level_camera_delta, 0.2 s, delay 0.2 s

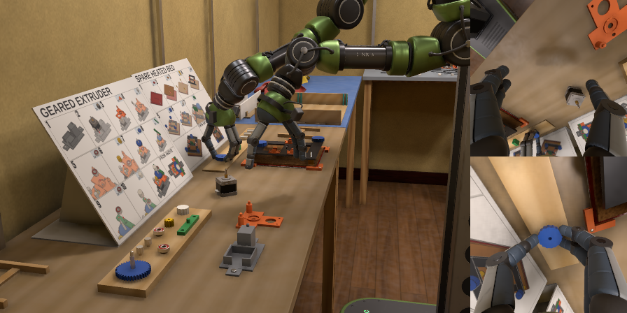R -49 420 1459, 0 100 0, 85 0 -52, 29, tips 0 -23 144, 12 24 146, -12 23 146. L 84 347 1173, 0 100 0, -87 0 -50, 122, tips 0 70 146, 12 -69 147, -12 -69 147. Base. Camera 444, -1 28 96, 100 2 0

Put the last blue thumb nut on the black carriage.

R500483500500500500485t500511497i500491498m500491498 L500500500500500500499t500500500i500499500m500499500 B500500500
